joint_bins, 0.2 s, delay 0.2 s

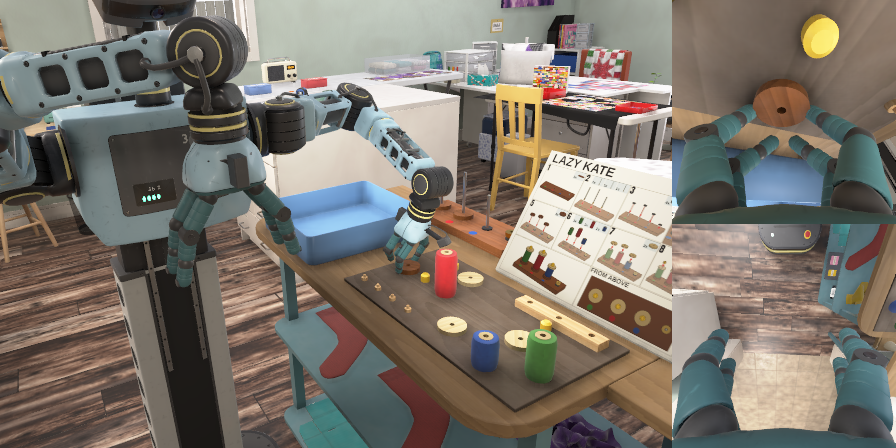R joints 120 13 -101 68 118 -98 -36, 508 -43 1154, 0 0 -100, 0 100 0, 112, tips 19 -66 131, 19 66 131, -19 66 131, -19 -66 131. L joints 88 122 -115 120 83 -87 107, 144 483 850, -36 -11 -93, 30 -95 0, 47, tips 18 28 130, 19 -35 131, -19 -13 127, -19 13 127. Torso joints 704. Base. Camera 1049 -229 1408, -80 48 -37, 53 85 -5

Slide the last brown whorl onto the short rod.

128 128 128 128 128 128 128 255 128 128 128 128 128 128 128 128 128 128 128 128 127 132 135 131 129 121 125 74 128 128 128 128 128 128 128 128 128 128 128 128 128 128 128 128
